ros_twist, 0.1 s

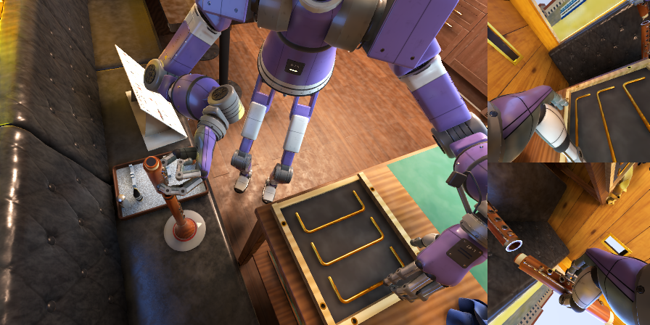R 513 -194 500, 71 -70 1, 68 68 -27, 23, tips 15 27 124, 24 64 126, 6 64 125, -10 43 56. L 501 340 447, -1 1 -100, -88 48 1, 96, tips 15 12 123, 21 -106 124, 4 -106 125, -13 -107 122. Base. Camera 679 -9 936, -51 -7 -86, -29 95 9

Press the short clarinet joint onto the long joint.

right_twist: {linear: {x: -0.008, y: 0.019, z: -0.025}, angular: {x: -0.07, y: 0.07, z: 0.08}}
right_gripper: {position: 0.008}
right_thumb: {thumb_x: 0.000, thumb_y: 0.000, thumb_z: 0.000}
right_index: {index_x: 0.000, index_y: 0.000, index_z: 0.000}
right_middle: {middle_x: 0.000, middle_y: 0.000, middle_z: 0.000}
right_ring: {ring_x: 0.000, ring_y: 0.000, ring_z: 0.000}
left_twist: {linear: {x: 0.000, y: 0.000, z: 0.000}, angular: {x: 0.00, y: 0.00, z: 0.00}}
left_gripper: {position: 0.096}
left_thumb: {thumb_x: 0.000, thumb_y: 0.000, thumb_z: 0.000}
left_index: {index_x: 0.000, index_y: 0.000, index_z: 0.000}
left_middle: {middle_x: 0.000, middle_y: 0.000, middle_z: 0.000}
left_ring: {ring_x: 0.000, ring_y: 0.000, ring_z: 0.000}
cmd_vel: {linear: {x: 0.000, y: 0.000}, angular: {z: 0.00}}
